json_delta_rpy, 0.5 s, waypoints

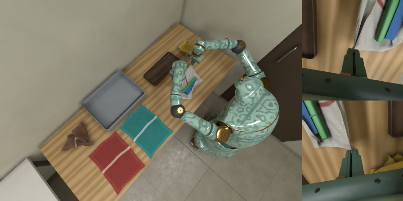R 637 -96 118, 0 0 -100, 100 3 0, 2. L 630 124 120, -1 1 -100, -100 -1 1, 2. Base. Camera 377 616 1180, 25 -22 -94, -71 -70 -2

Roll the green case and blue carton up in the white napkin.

{"right": {"position": {"x": 41.2, "y": -0.9, "z": -44.0}, "rotation": {"roll": -0.4, "pitch": -0.4, "yaw": -0.2}, "grip": 0.03}, "left": {"position": {"x": 42.0, "y": 1.7, "z": -43.8}, "rotation": {"roll": 0.4, "pitch": -0.3, "yaw": 0.2}, "grip": 0.03}, "base": {"forward": -0.1, "left": -0.1, "turn_left": 0.0}}
